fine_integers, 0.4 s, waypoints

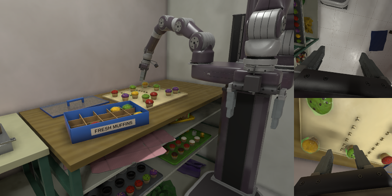R -22 -724 103, 15 -20 -97, 84 54 1, 55. L 466 175 173, 0 0 -100, 0 100 0, 94. Base. Camera 967 282 358, -69 -67 -28, -69 72 -2
-2177,-72384,10274,13957,25554,-1561,5508,46567,17460,17272,-3,-31397,-18,9400,0,0,0

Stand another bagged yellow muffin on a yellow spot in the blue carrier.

-11537,-79102,10020,17684,22758,-2718,5508,46543,17438,17285,-1,-31395,-32,9400,-4,4,1
